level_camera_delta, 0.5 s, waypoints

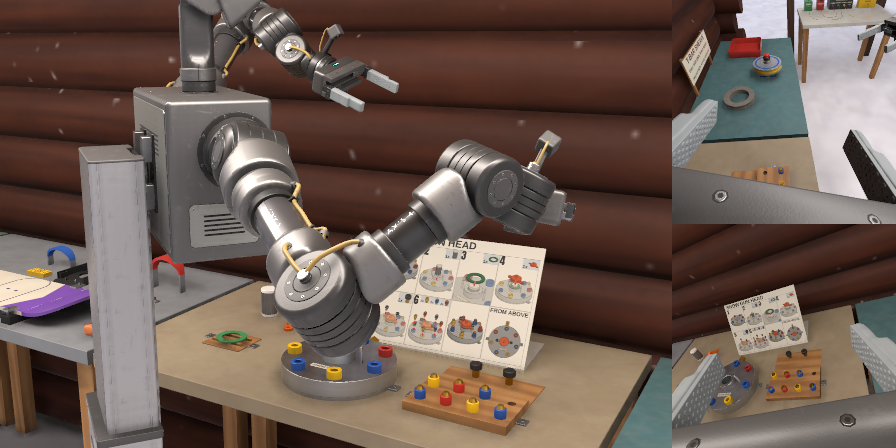R 283 256 1184, 27 24 93, 94 15 -31, 110. L 79 129 1634, 78 36 -52, -61 25 -75, 110. Base. Camera 788, 0 23 97, 100 1 0

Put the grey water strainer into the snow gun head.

R495498497500500499500 L494498497500500499500 B505500543
